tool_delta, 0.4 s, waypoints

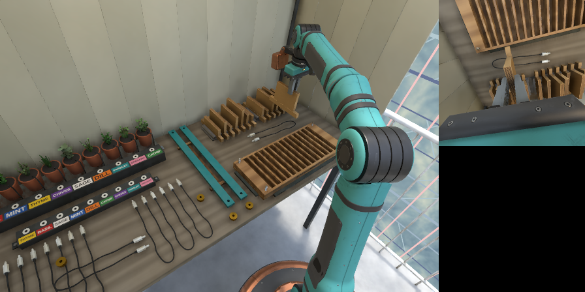R 321 581 924, 0 100 0, -82 0 -57, 13. Base. Camera 805, 2 70 71, 100 -3 0

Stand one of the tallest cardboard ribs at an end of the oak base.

R645433512500500500497 B500500500
